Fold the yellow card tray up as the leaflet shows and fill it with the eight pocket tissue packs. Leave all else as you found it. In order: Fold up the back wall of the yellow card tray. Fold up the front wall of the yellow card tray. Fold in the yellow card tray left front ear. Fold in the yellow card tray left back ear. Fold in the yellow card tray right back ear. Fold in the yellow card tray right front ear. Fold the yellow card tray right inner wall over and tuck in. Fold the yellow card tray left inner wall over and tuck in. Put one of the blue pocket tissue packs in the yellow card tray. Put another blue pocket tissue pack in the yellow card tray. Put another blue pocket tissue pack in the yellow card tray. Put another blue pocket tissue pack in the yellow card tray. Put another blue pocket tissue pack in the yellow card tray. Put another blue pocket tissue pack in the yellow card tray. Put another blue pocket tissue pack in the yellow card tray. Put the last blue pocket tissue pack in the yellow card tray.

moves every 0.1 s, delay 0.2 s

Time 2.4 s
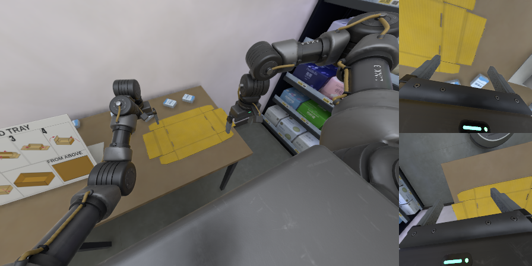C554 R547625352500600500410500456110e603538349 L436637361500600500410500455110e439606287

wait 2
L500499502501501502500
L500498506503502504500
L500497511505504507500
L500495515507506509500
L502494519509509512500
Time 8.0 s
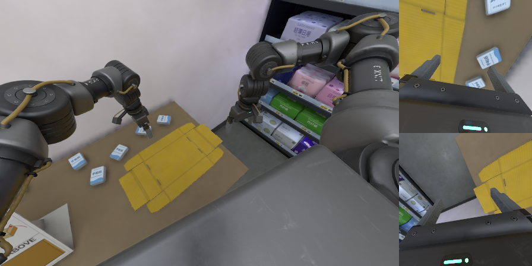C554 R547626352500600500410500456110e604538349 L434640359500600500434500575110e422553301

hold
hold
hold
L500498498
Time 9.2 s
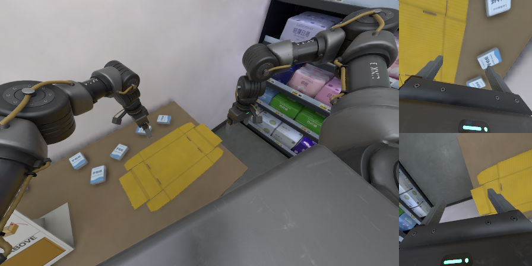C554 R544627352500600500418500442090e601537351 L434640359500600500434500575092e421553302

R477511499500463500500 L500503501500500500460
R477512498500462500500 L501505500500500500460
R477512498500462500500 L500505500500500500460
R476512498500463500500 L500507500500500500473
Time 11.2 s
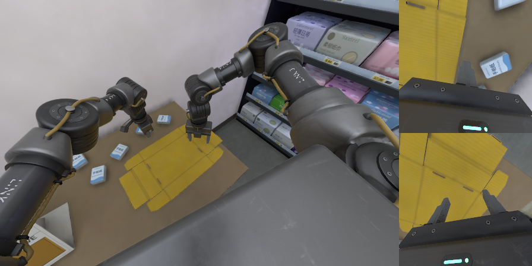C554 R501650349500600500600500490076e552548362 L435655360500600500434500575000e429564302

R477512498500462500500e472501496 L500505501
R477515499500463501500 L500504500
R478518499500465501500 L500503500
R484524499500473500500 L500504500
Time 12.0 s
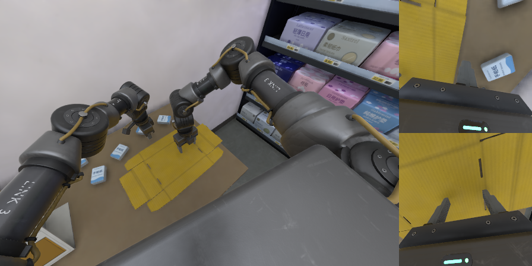C554 R487664348501600500576500565076e533555358 L435659361500600500434500575000e433568302

R500512500
R500510499e504511500
R500510499500500500500
hold
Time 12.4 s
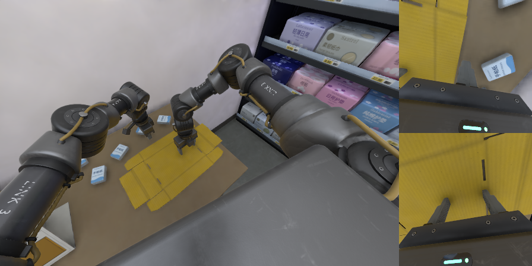C554 R486668349500600500575500566076e532559358 L435659361500600500434500575000e432568303

hold
hold
hold
hold
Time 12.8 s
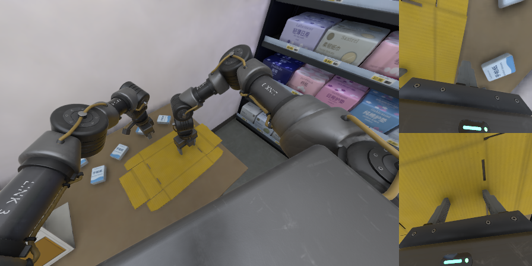C554 R486667349500600500575500566076e532560359 L435658361500600500434500575000e432568303

L499501503
hold
L499501502
hold
hold
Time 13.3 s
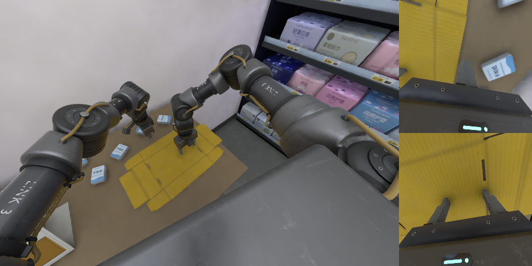C554 R486667349500600500575500566076e532560359 L435658361500600500434500575000e433568303

hold
R500512499 L499508502
R500513499 L499515502
L500522501
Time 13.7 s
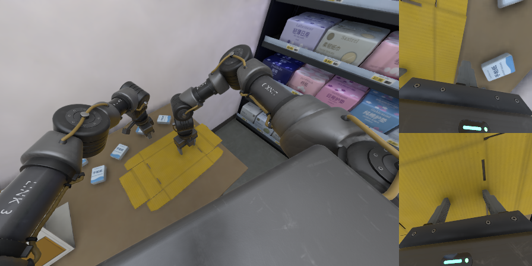C554 R486667349500600500575500566076e532560359 L434658361500600500434500575000e433568303

L500524501500501500500e510517497
L501521500e503511498
L503516498e497505499
L505509496e491499500
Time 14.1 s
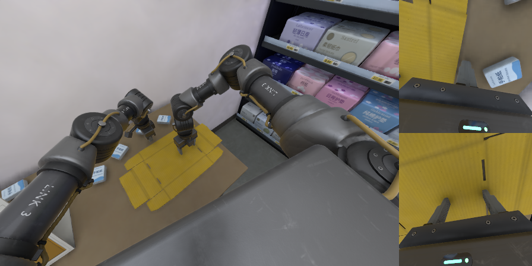C554 R486668349500600500575500566076e532560359 L434666361500600500434500576000e437574302

L505505495e486495501
L505504496e490496500
Le495499500
hold
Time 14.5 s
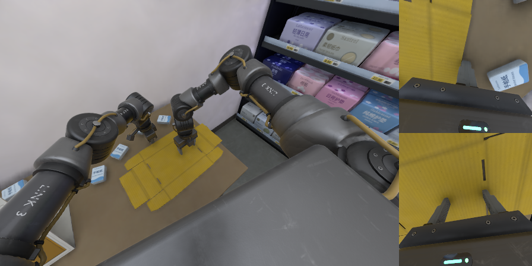C553 R486668349500600501575500566076e532560359 L436668360499600501435499576000e435574302

hold
hold
L502500499
L503496498
L503491498
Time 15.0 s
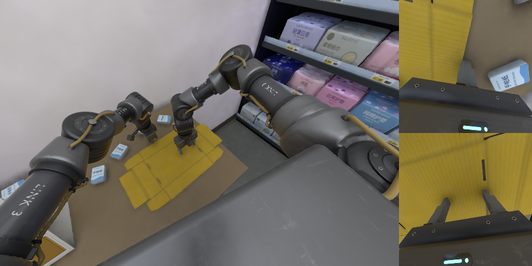C553 R486667349500600500575500566076e532560359 L436668360499600501434498576000e433573302

L505488497
R500513500 L507484495
L509482493
L512481490
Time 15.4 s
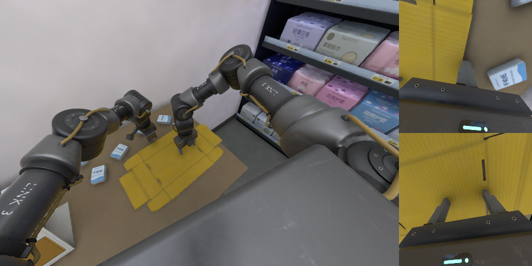C554 R486667349500600500575500566076e533560359 L436666359499600501435498576000e430570302

L515482488
L518484485
L520488482
L521493480
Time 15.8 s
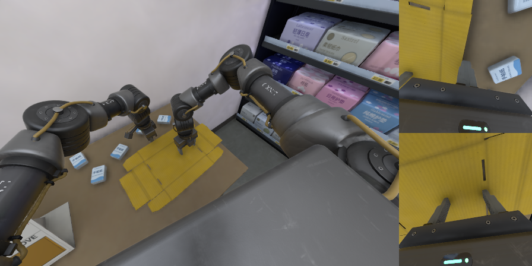C554 R486667349500600500574500567076e533560359 L438658356498600502434497575000e423564302

L522499479
L522505479
L520509480
L517512482
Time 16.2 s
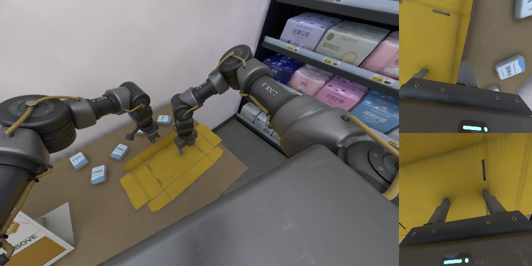C553 R486667349500600500574500567076e532560359 L444653350498600502434498575000e417560301

L515515484
L512518487
L510519489
L507520492
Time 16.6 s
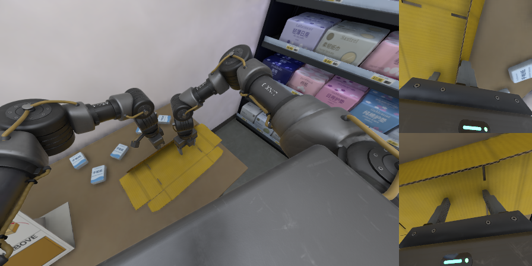C553 R486667349500600500574500567076e532560359 L451656343499600501435499576000e415562301

L505519494
L504518496
L503517497
L502516498
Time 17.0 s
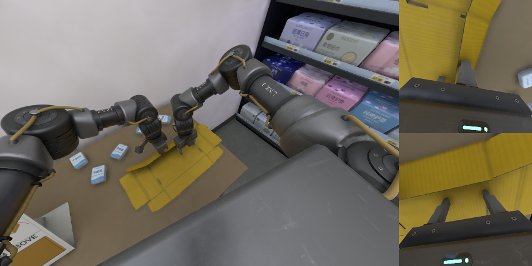C553 R486667349500600500574500567076e532560359 L454660340500600501434499575000e415566301

L501516498
hold
L500513499
L498504502
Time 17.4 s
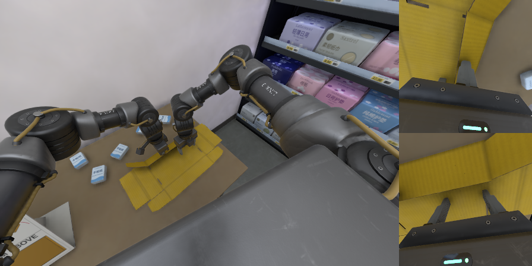C553 R486667350500600501574500567076e532560359 L454661339500600501434499575000e416567301

L494494506
L489486512
L485481518
L481483522
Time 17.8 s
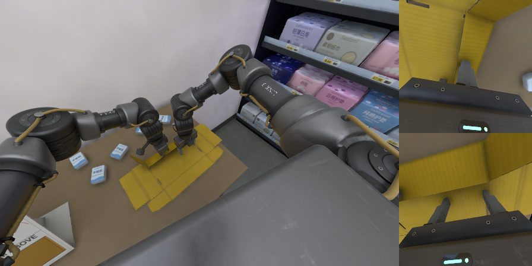C553 R486667349500600500574500567076e532560359 L454662339500600500435500576000e416567300

L481487523
L485488519e503485501
L490485513e501485501
L497484505e498486500
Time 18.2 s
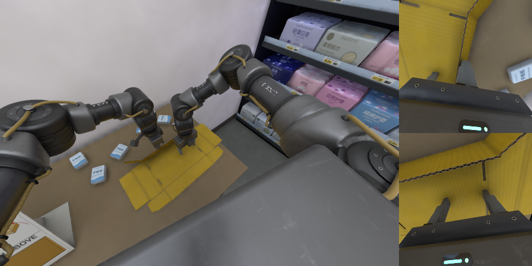C553 R486667349500600500574500567076e532560359 L449655345500600500435500576000e415562301

L504487496e496486499
L515493483e495486499
L525499471e495493499
L534505462e498503500
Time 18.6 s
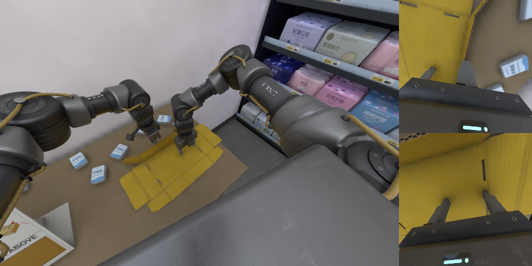C553 R486668349500600500574500567076e532560359 L447649347500600501435499576000e415557301

L537509459e502509500
L539513457e507512501
L538514456e511514502
L538515457e518513504
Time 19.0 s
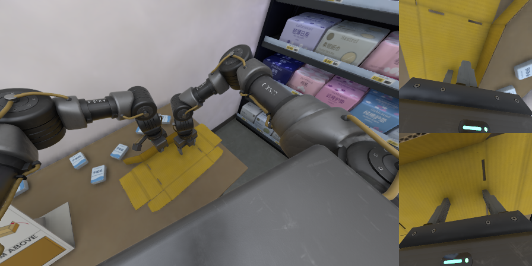C553 R486667349500600500574500567076e532560359 L458649334500600501435499576000e414556301

L538515457e526507506
L539516457e530506506
L537515457e532510505
L536515458
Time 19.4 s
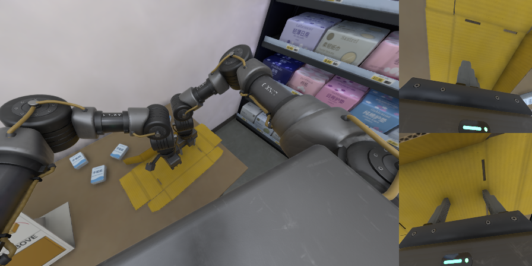C553 R486667349500600500574500567076e532560359 L473654317500600501435499576000e420560302

L533515462
L525519472
L515523484
L505524495
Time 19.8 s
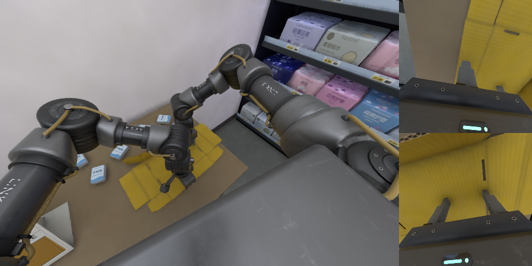C553 R486667349500600500574500567076e532559359 L487659300500600501435499576000e432565304

L499520502e499518496
L494513508e493513496
L492506510
L492504510
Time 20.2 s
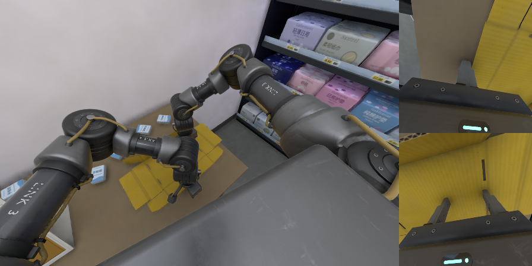C553 R486667349500600500574500567076e532560359 L491667296500600501435499576000e437573303

hold
hold
L495501506
L495497505501498501500
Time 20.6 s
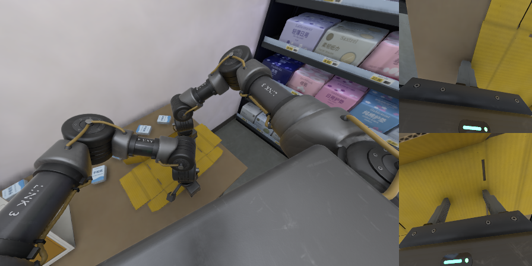C553 R486668349500600501574500567076e532560359 L490668297500600500435500576000e434575302

L496492505
L496487506
L495484508
L493481511
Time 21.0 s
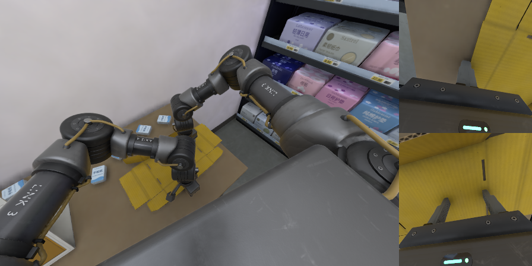C553 R486668349500600500575500566076e532560359 L489667297500600500433500575000e435574302

L490481513500500500500
L489482514
L487485516
L485487518e487480501
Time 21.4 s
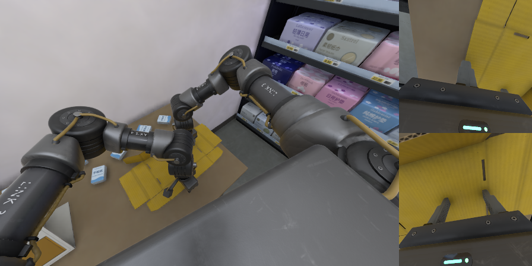C553 R486668349500600500575500566076e532560359 L487660300500600501433499575000e432569303

L484492519e489480501
L483496521
L483500521
L482504521
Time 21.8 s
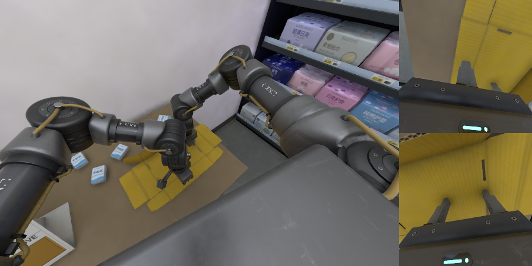C553 R486667349500600501575500566076e532560359 L482655306500600501434499575000e427562303

L483509519
L485512518
L488515515
L490516513
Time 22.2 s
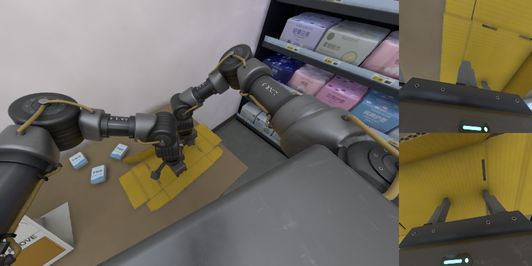C553 R486667349500600501575500566076e532560359 L476655313500600500433499575000e423560303

L492516511
L494514509
L496512506
L497509504
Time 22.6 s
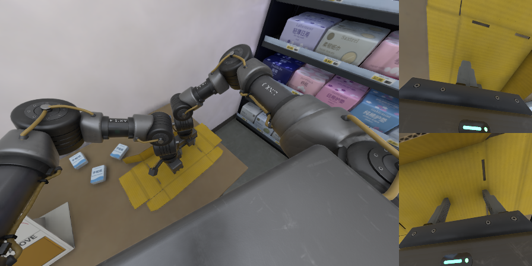C554 R486667349500600501575500566076e532560359 L472661317500600500433500575000e421563302

L498506503
L499504502
hold
L500501501
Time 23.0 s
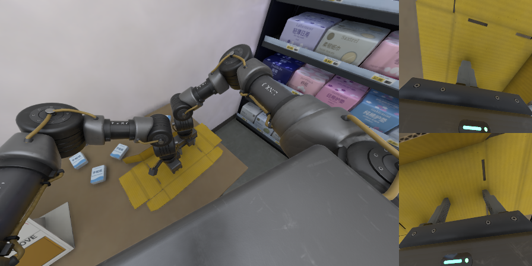C553 R486667349500600501575500566076e532560359 L471664319500600501433499575000e421566302

L502494500
L504487497
L509480492
L513479487e506479503
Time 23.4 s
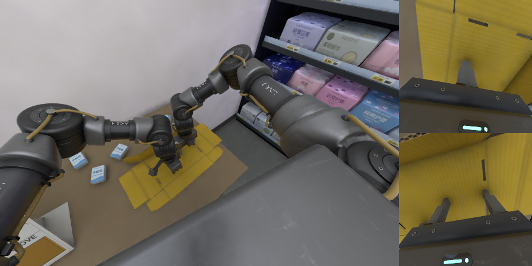C553 R486667349500600501575500566076e532560359 L471664318500600501433499575000e421566302

L517482482e511479504
L517488481
L512496480
L504500481
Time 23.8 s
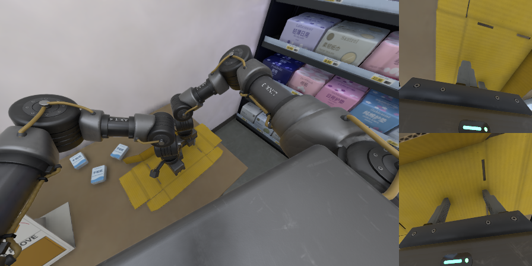C553 R486668349500600500575500566076e532560359 L475657314500600501433499575000e423560303

L498505474
L494508465
L485511460
L477514459
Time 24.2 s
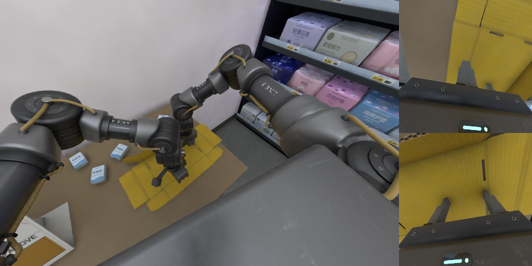C553 R486667349500600501575500566076e532560359 L478655305500600501433499575000e424559303

L471515462
L472513466
L477510475
L484507483e489504496
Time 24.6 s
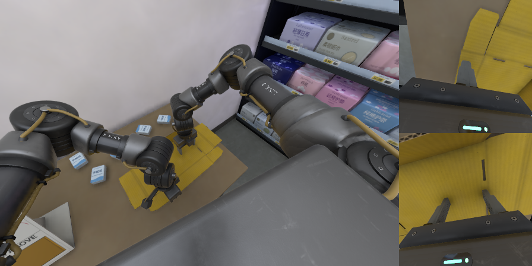C553 R485667349500600501575500566076e532560359 L473659291500600501433499575000e418565301

L492505492
hold
hold
hold
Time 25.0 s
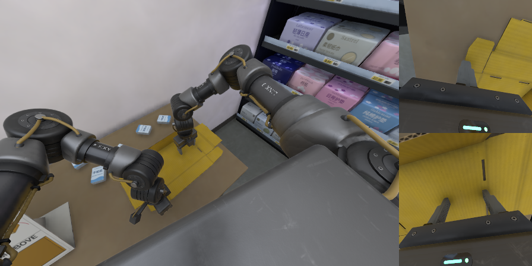C553 R486667349500600501575500566076e532560359 L465663281500600501433499575000e413568299

hold
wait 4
L500494503
L503489505
L514488511
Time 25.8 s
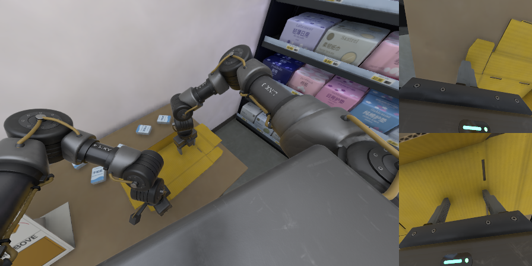C553 R486667349500600501575500566076e532560359 L465663281500600501433499575000e413568299

L526493517
L540496524
L547499528500501500500
L547503528
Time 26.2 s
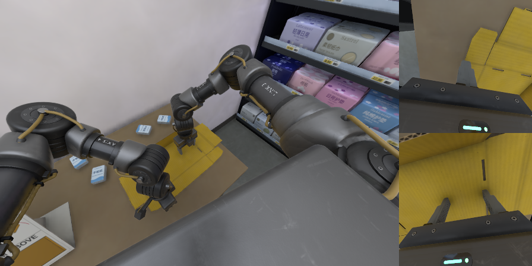C553 R486667349500600501575500566076e533560359 L471659285500600501433499575000e417565301

L542508525
L528516518
L515524511e516514499
L503525506
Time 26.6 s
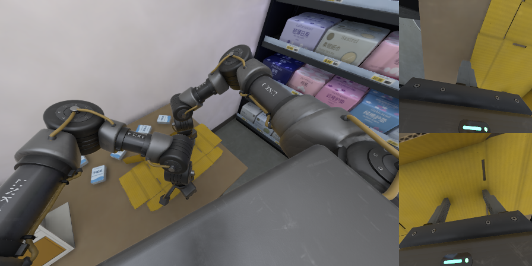C554 R485667349500600501575500566076e532560359 L488660294499600500434499575000e433565304

L498521506
L495512507
L493506509
L492504509500500500500
